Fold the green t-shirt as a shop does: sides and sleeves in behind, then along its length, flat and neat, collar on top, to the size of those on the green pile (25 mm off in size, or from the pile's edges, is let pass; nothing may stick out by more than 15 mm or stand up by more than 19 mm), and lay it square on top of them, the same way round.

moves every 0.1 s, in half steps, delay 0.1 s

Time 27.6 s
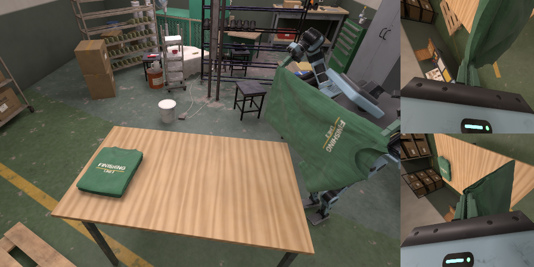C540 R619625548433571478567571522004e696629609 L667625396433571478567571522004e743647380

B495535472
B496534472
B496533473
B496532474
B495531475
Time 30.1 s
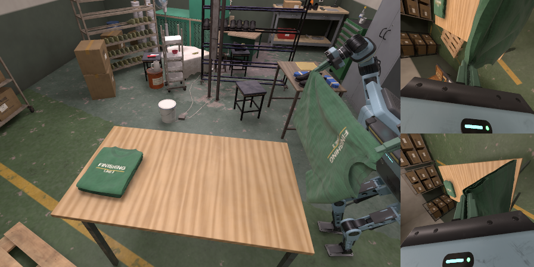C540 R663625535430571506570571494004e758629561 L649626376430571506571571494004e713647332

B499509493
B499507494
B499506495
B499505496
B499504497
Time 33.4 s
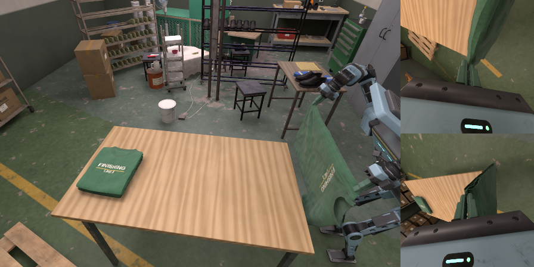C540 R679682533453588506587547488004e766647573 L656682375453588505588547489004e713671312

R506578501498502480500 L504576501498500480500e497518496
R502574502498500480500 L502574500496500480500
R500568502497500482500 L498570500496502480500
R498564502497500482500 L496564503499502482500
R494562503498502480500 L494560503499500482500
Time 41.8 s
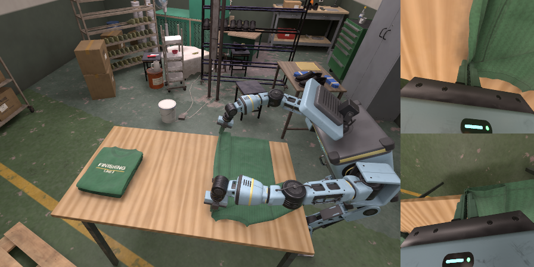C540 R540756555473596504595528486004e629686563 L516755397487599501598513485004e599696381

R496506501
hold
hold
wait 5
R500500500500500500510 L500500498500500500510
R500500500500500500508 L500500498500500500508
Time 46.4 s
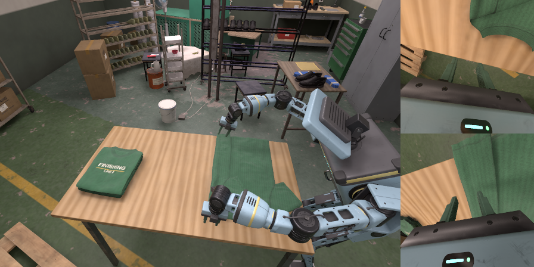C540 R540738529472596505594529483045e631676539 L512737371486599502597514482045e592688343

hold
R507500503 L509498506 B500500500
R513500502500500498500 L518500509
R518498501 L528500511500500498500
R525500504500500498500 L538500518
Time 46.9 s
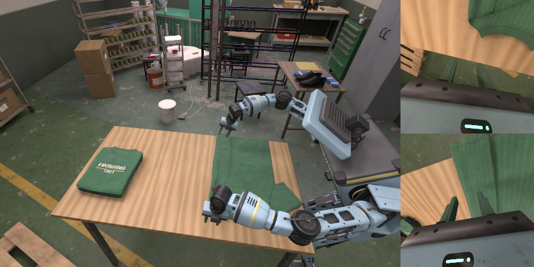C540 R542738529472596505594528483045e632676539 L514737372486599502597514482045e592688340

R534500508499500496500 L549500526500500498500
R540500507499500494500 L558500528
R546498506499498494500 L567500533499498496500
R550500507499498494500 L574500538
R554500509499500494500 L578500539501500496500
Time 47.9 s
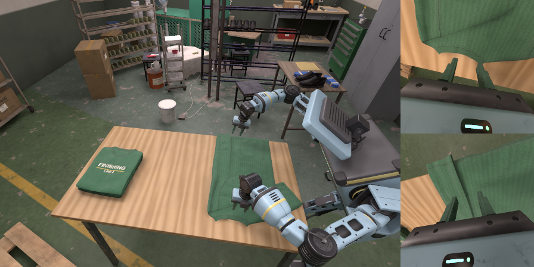C540 R566738532480598503597520484045e649673553 L550737389490599501598510483045e598687324

R554504507499498492500 L582504536499498496500
R554504507499500492500 L582502536499500496500
R554506507499500494500 L581504534501500496500
R554506507501500494500e538512520 L583506532501500496500
R554508505501500494500e536516518 L583506530499500496500
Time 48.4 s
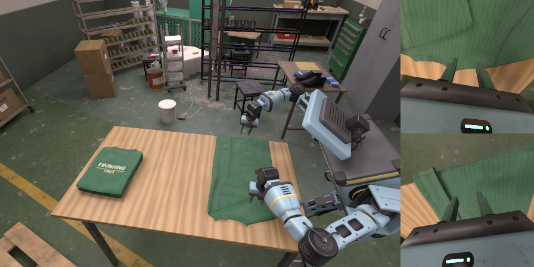C540 R581739533486599502598514484042e660674559 L573738399492600501598508484045e598687324

R554508505499500494500 L583508530499500496500
R554508505499498494500 L583510530499498496500
R553510503499498492500 L584510528499498496500
R553512503499500492500 L585510523499500496500e489500530
R553512503499500494500 L585512521499500496500e489494530
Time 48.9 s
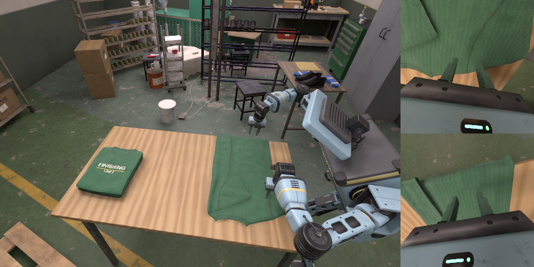C540 R596742534492600502599509485042e670678563 L596741407495600500599505485045e595687330

R553514501499500494500 L583514520499500496500
R551516499499500494500 L580516516499500496500
R544518498499498494500e532526508 L575518511
R538516499499498494500 L566516506501500496500
R532514498 L553516503
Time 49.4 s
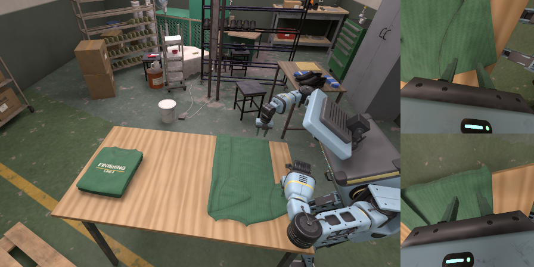C540 R610746534497600500599503486042e680683566 L618745412498600500599502485045e592688340

R524512498499500496500 L542514499
R518510499 L532512498e497500517
R512508500 L522508498
R506504499 L510504500
L504502499500500498500
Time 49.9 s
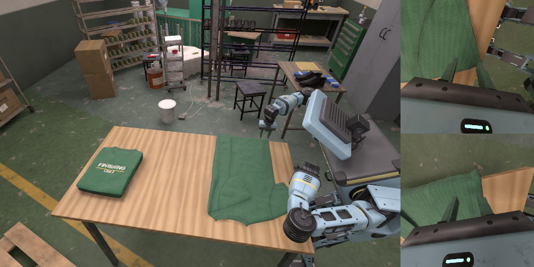C540 R616749534500600500599500486042e685686567 L629749412499600500599501485045e591690345

hold
hold
R502510500 L500508498
R506520499 L501518496
R508528499500500498500 L501526496
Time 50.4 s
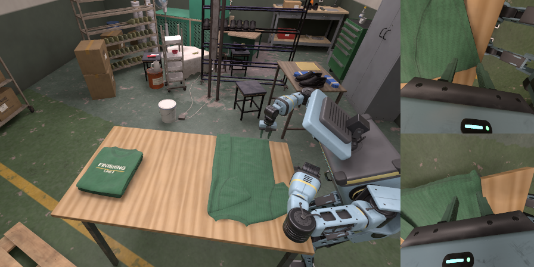C540 R617750534500600500599500486042e685686567 L630749412500600500599500485045e591691345

R506530501 L501530496498498500500
R504528501 L501528494
R506524499 L503522495
R504514499 L502512498
hold
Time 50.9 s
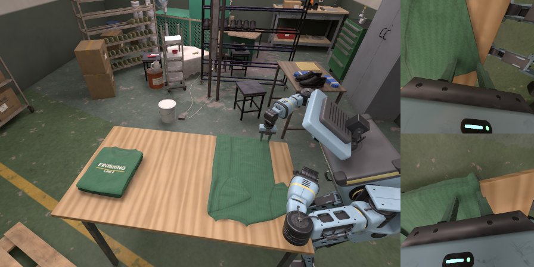C540 R618757533501600500599499486042e685687567 L630756411500600499599500486045e591696344

R500500500
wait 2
R500502500 L500502500
R500504500 L500504500
R500506500 L500504500
R500506500500500500493 L500504500500500500493
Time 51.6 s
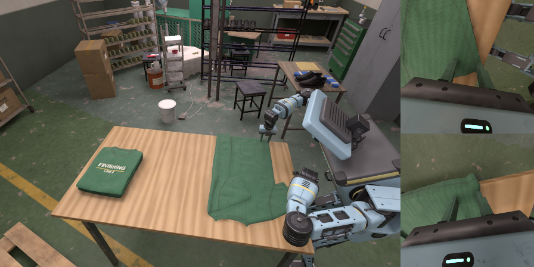C540 R619758533500600500599500486042e685687567 L630758410500600499599500486045e591696344

R496504501 L498504500
R494502501500500500490 L494502501500500500485
R492504501 L492500501
R492506499500500500493 L490500502500500500493
R492506499 L490500502
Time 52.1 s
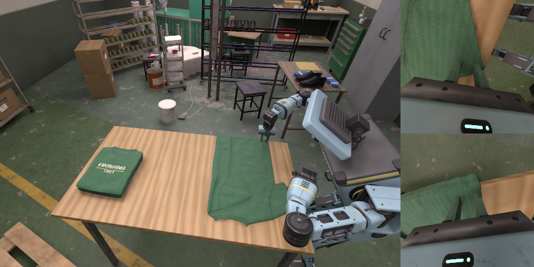C540 R617759534500600500599500486022e684687567 L629758411500600499599500486024e591697344

R494506501500502500493 L492500501502500500492
R492506503 L492502501
R492506503500500500494 L490502502500500500494
R492506501 L490502502
R492506501500500500495 L492502501500500500495
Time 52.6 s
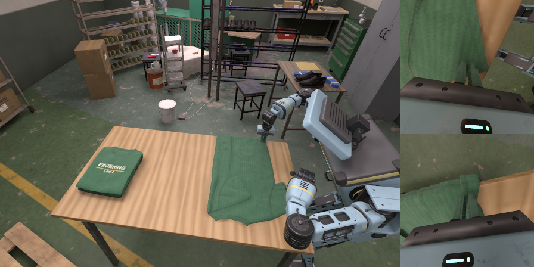C540 R615760534500600500599500485008e682686567 L626758411500600500599500486007e592697342

L494502501
R496506503 L494504501
L496506501
L498506500
hold
hold
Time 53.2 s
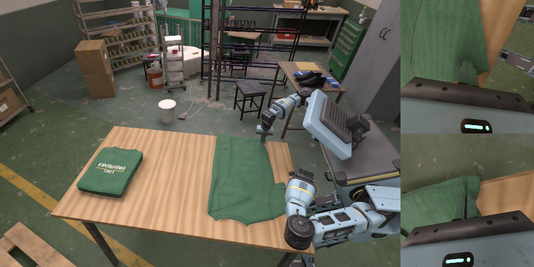C540 R614759534500600500599500485003e680686567 L625759411500600500599500486000e592697342

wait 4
L498498500
L498490500500500500520
L500484500
L500482502500500500532
L504488501
L509494503498500500526
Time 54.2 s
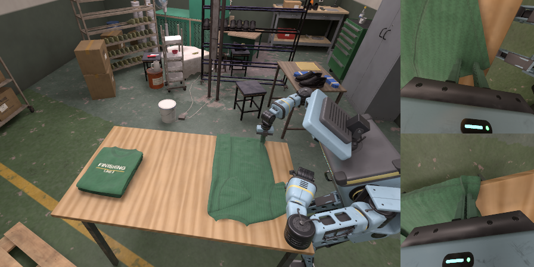C540 R614759534500600500599500485003e680686567 L625756411500600500599500486034e592696342

hold
hold
hold
hold
L500504500
L500510500
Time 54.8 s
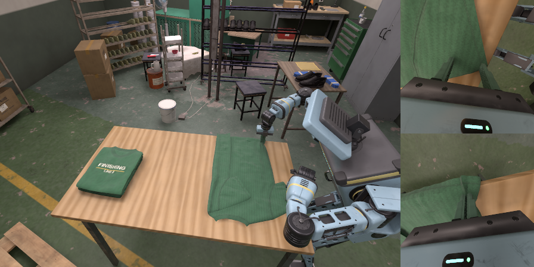C540 R614760534500600500599500485003e680686567 L627755411500600499599500486060e592695343

L500514500
L498516500
L500512500
L500504500
hold
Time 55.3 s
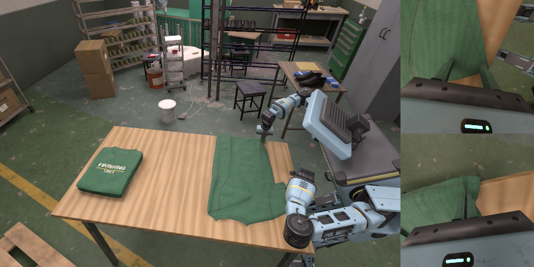C540 R614760534500600500599500485003e680686567 L627758411500600499599500486060e592697343

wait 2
L498504502
L498506502
L500506500
L500508500
hold
L500506500500500500496
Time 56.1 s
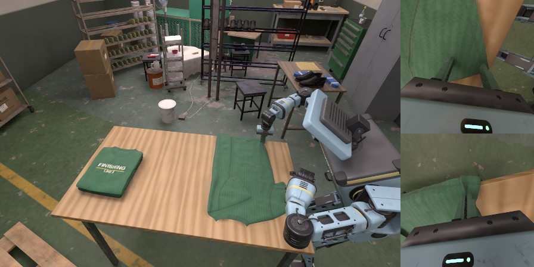C540 R614759534500600500599500485003e680686567 L627759411500600499599500486060e592698343

L498506500
L496506501500500498494
L494506501
L494506501500500500497
L494506501
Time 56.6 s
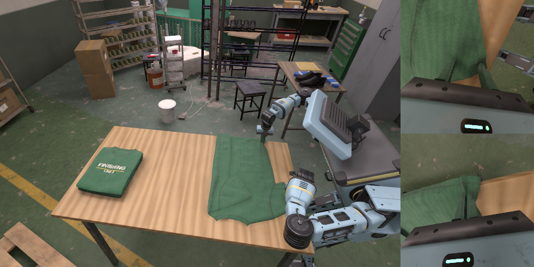C540 R614759534500600500599500485003e680686567 L626759411500600500599500486052e592698343

L494504501500500500496
L492506501
L494506501500500498496
L494506499
L494506499500500500496
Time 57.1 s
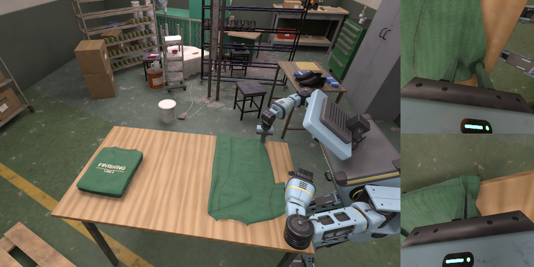C540 R614760534500600500599500485003e680686567 L625759412500600500599500486041e592698342

L494506501
L494506501498500500497
hold
L494506501500500500496
L494506501
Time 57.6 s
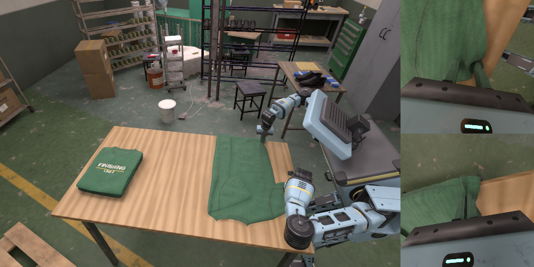C540 R614760534500600500599500485003e680686567 L624759412500600500599500485034e592698342

L494506501500500500496
L492506501
L494506499500498498497
L494506499
L494506501500500500496
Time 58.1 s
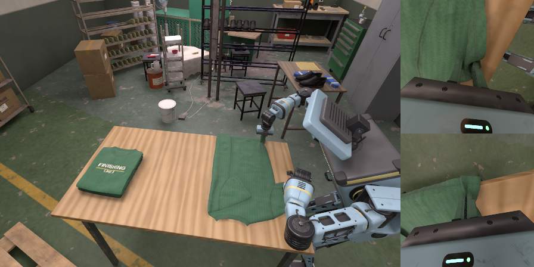C540 R614760534500600500599500485003e680686567 L623759412500600500599500486023e592698341

L492506501
L494506501500500500496
L494506501
L494506499498500500496
L492506499
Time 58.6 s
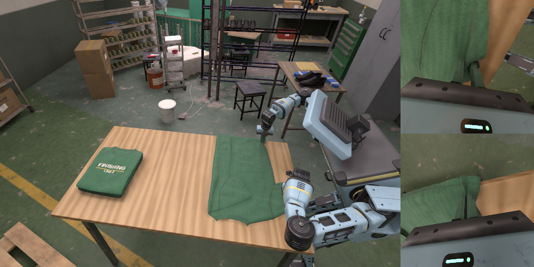C540 R614759534500600500599500485003e680686567 L622759412500600500599500486015e592698341

L494506501500500500497
L494506501
L494506501500500500497
L494506501
L494506501
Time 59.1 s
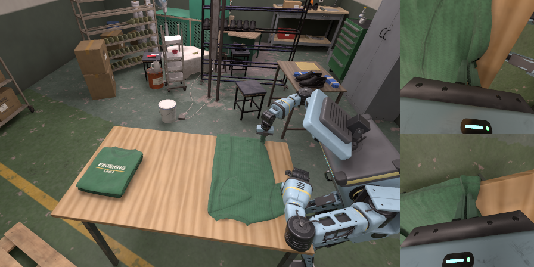C540 R614760534500600500599500485003e680686567 L620759412500600500599500485004e592697341

hold
hold
L498506498500500500490
hold
hold
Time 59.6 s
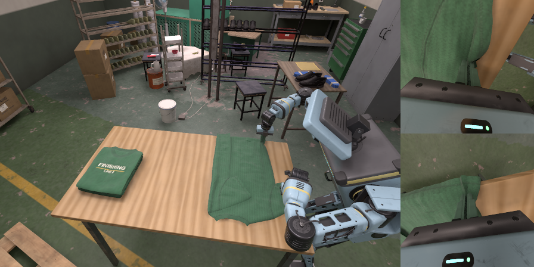C540 R614760534500600500599500485003e680686567 L620759412500600500599500485004e592697341

L498508500
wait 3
R498504500 L498502500
R498502500 L498496500
R498498502 L498488500
R498494502 L498478500
R498488500 L496472499
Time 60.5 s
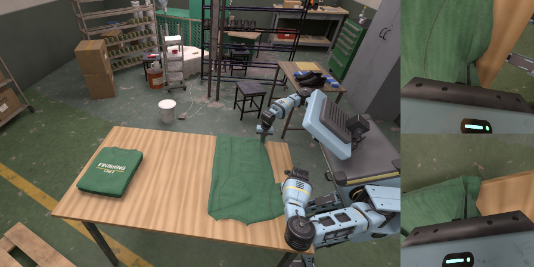C540 R614759534500600500599500485003e680685567 L620758412500600500599500485004e592697341

R498486500 L492466499
R496484501 L488462502
R494482501 L484458503
R492480501 L478456504
R490480502 L474456503
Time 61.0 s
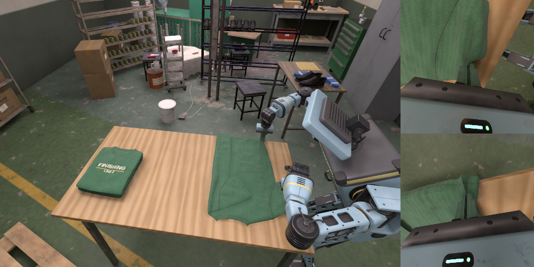C540 R613755534500600500599500485003e680684566 L617748413500600500599500485004e592691339

R488480502 L470458503
R488482502 L466460504
R486484502 L460462505
R484484503 L458464505e504476497
R482486503e483492495 L454468506
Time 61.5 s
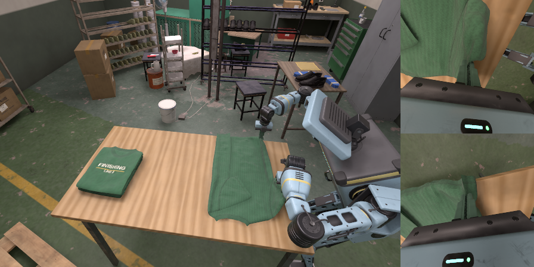C540 R610750535500600500599500485003e678682566 L608736414500600500599500485004e593685338

R482488503e483498495 L450472507500498500500
R484490503e487498496 L450476507
R480486502e483492495 L447474510
R480492502 L447482510
R478494504500500498500 L445486508
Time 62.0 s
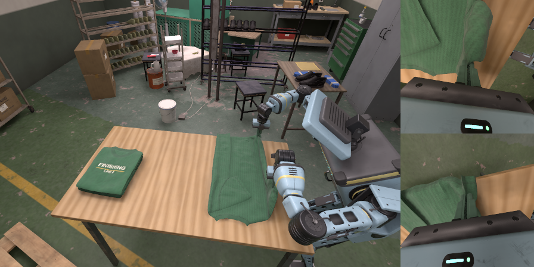C540 R605746535500600500599500485003e674680565 L595728416500600500599500486004e593682339

R478496504499500494500 L443492508500500498500
R478496504500500490500 L441494509499500496500e495494517
R478498502500500486500 L441498509499500494500
R478500502498500486500 L443500508499500494500
R478502504498500486500 L445506508499500494500
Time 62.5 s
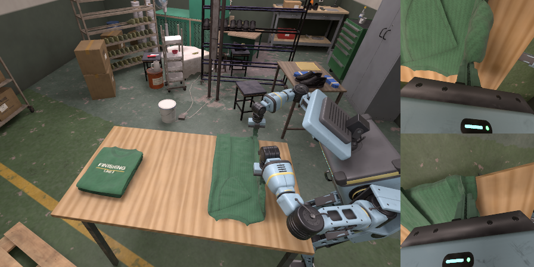C540 R599745536506600500599494485003e666677562 L580726418503600499599497486004e592681343

R478504504500500486500 L445510508499500494500
R480506502500500486500 L445514508499500494500
R480506502498500486500 L446516508499502494500
R482508503497500484500 L450520507499500494500
R482510503498500486500 L452524506499500494500
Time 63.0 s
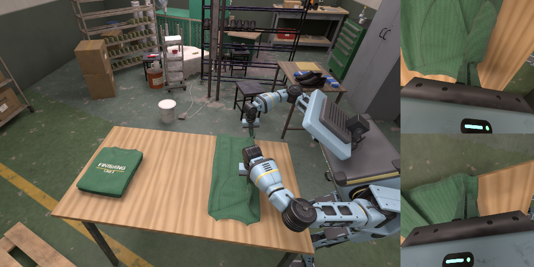C540 R593746537521598497597479486002e654675556 L563728420510599498598490486004e591683352

R482510501500500486500 L454526506499500494500
R484512501500500486500 L456528506499500494500
R486514502498500486500 L460532505499500494500
R486514502498500486500 L464536504499500494500
R488514500498500486500 L470536503499500494500
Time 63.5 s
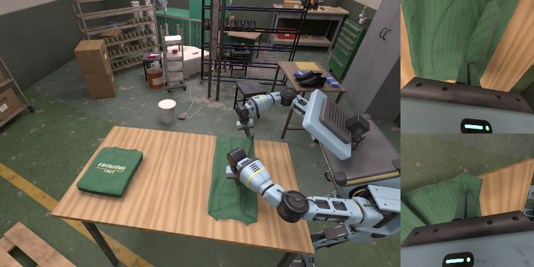C540 R589749538534594495593465486002e643677550 L551736422517599497598483486004e590688363

R490516500500498486500 L474538503499500494500
R492516501500500486500 L478538504499500494500
R494516501498500486500 L482538503499500494500
R496514501498500490500 L488536502499500496500
R498514500499500494500 L492532501500500498500
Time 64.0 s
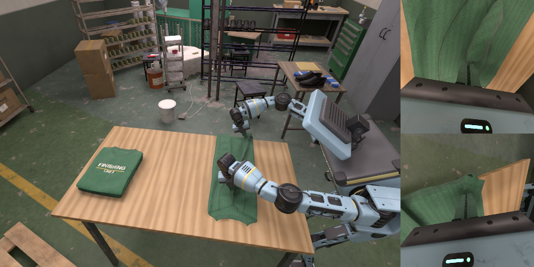C540 R586753538547588493587453487002e633682543 L544746423523597496596477487004e591693376

R500510500499500496500 L496526501
R500508500 L496520501
R498506500 L498516500
R500506500 L500512500
hold
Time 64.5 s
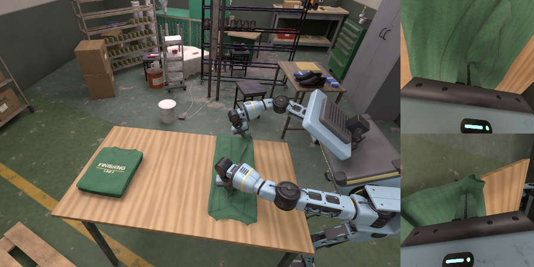C540 R586756538550586493586450487002e631685541 L543753423524597496596476487004e592697380

hold
hold
L500500500500500498500
hold
L502498500
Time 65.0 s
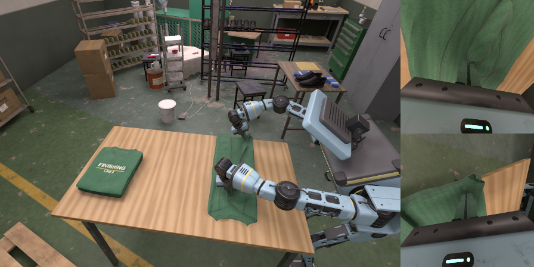C540 R586756538550587493586450487002e631685541 L543754423524597496596476487004e593697381

R502496500 L506494499
R506494499 L508490499
R508492499 L512488498
R510494500 L516492497
R512496500 L518496497
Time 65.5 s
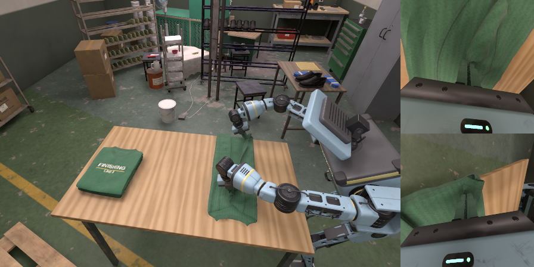C540 R587755538550587493586450487002e632684542 L545752423524597496596476487004e592696377

R514500498 L520502496
R512502498 L520508496
R510504500 L516512497
R508506501 L510510500
L504506499
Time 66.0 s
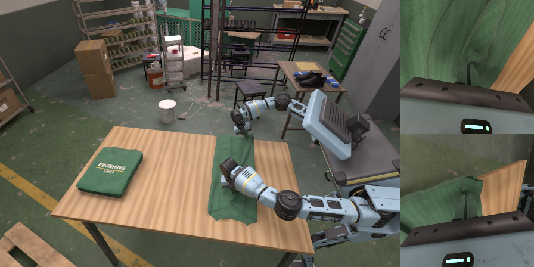C540 R590755538550587493586450487002e635683544 L550753422524597496596476487004e591697369

R502502500 L502502500
hold
hold
hold
R498500500502500512510 L498500500501500508510
R494498501504500522511 L494500501502502514500
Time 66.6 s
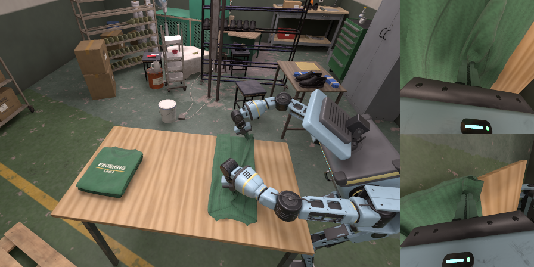C540 R591756538550587493586450487002e635683545 L550754422524597496596476487004e590697369

R490496502503500526500 L490498500503502516500
R484496501503500528511 L484498503503500518511
R478498502503500528500 L476500504503500518500
R472500505503500528512 L470500505503500516512
R470500505505500526500 L468498504503500516500
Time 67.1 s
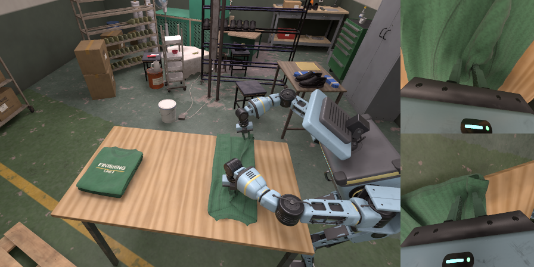C540 R587755538527596496595472486024e644679551 L546753422509600499599491485025e590696363

R468498504505500526513 L469498506503500516513
R468496504503500528500 L468498504501500518500
R469496506503500528515 L469498506501500518515
R469494506503500528500 L467496506503500516500
R468492504503500528516 L466494504503500516516
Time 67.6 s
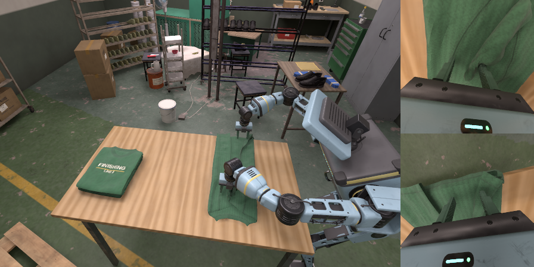C540 R578755540502600500599498486064e649678554 L537753424493600501599507485064e590695364

R466492504503500528500 L466492504503500518500
R468490504504500524500 L466492504503500516500
R474492503502500514500 L472494505502500510500
R480496504 L480496504
R482498503500500502500 L482496501
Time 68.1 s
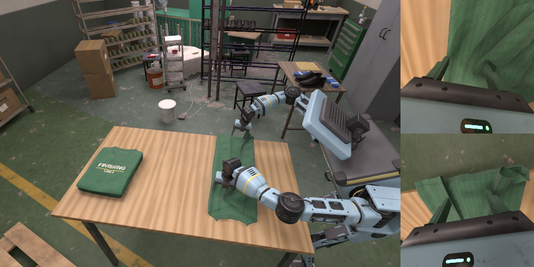C540 R570752541480598503597520486080e652677556 L529751425480598503597520486080e590694365

R482496501 L482496503
R484494501 L482496503
R484496503 L482496503
R482496503 L482496503
R482496503 L480496504
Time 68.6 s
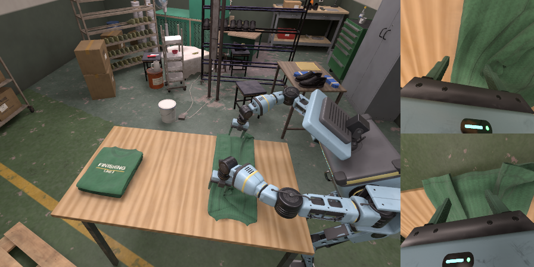C540 R565751541479598503597521486080e649677554 L524750426480598503597520486080e591694371

R484496503 L480494504
R484494501 L482494503
R490484500 L490486500
R496474501 L496476501
R500462502 L502460500
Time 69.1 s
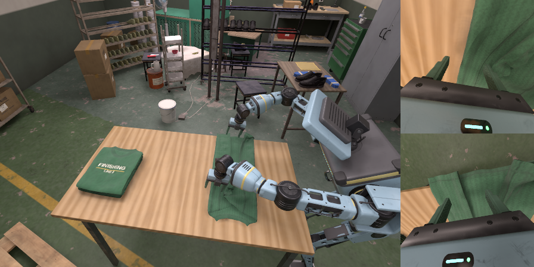C540 R561749542480598503597520486080e645677552 L519748426480598503597520486080e592694378

R506454501 L506452499
R510450498e513486506 L508448499
R512448498e518486507 L512450498
R514450500e515484505 L516450497
R516452497 L516454497
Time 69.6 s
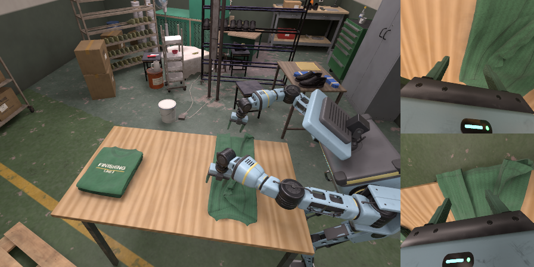C540 R563737542479598503597521486080e649673553 L521735426480598503597521486080e592687375

R514462498 L514462498
R512472498 L510472498
L506486499
R500496500
hold
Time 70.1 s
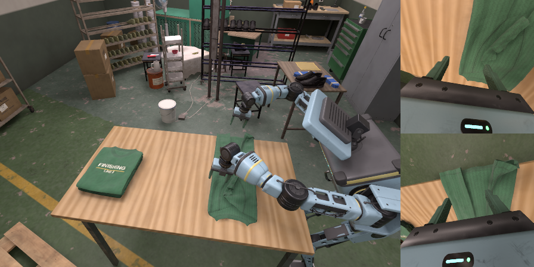C540 R566727541479598503597521486080e652669554 L524726425480598503597521486080e591682371

R500500500
R502500500
R508500499500496500500 L504500501500496500500
R514500498502488498497 L508500501500492500500
R524498496502480498500 L514500501500488498500
